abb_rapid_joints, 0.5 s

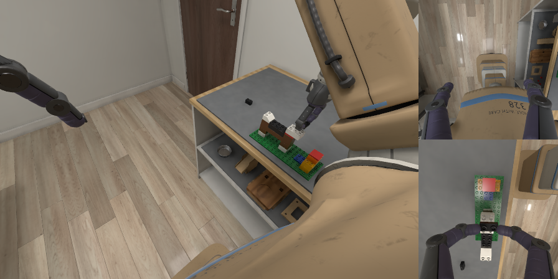R joints 131 3 98 128 57 24 44, 212 -510 151, 0 -1 -100, -2 100 -1, 25, tips 0 -21 130, 0 21 130. L joints 170 -6 -119 83 -61 81 -90, 279 55 399, 0 0 -100, 0 -100 0, 126, tips 0 75 146, 0 -74 147. Torso joints 444. Base. Head -38 48. Camera 90 -45 511, 53 -41 -74, -62 -79 0
T_ROB_R: MoveAbsJ [131.4,3.0,97.7,127.6,57.1,24.3,43.8], vmax, fine, tool0;
T_ROB_R: g_MoveTo 25.4;
T_ROB_R: Set_thumb [0.0,-20.6,129.7];
T_ROB_R: Set_index [0.0,21.4,130.0];
T_ROB_L: MoveAbsJ [169.8,-6.2,-119.5,82.8,-60.9,81.1,-90.2], vmax, fine, tool0;
T_ROB_L: g_MoveTo 126.1;
T_ROB_L: Set_thumb [0.0,74.6,146.0];
T_ROB_L: Set_index [0.0,-74.1,146.5];
Set_torso [443.6];
Set_base [0.0,0.0,0.0];
Set_head [-38.0,47.9];

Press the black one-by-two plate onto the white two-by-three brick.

T_ROB_R: MoveAbsJ [131.3,2.9,98.0,127.3,57.2,24.4,44.3], vmax, fine, tool0;
T_ROB_R: g_MoveTo 10.9;
T_ROB_R: Set_thumb [0.0,-14.4,126.5];
T_ROB_R: Set_index [0.0,11.4,125.6];
T_ROB_L: MoveAbsJ [169.6,-6.3,-119.9,82.7,-60.7,81.1,-90.4], vmax, fine, tool0;
Set_base [-0.5,-0.8,0.0];
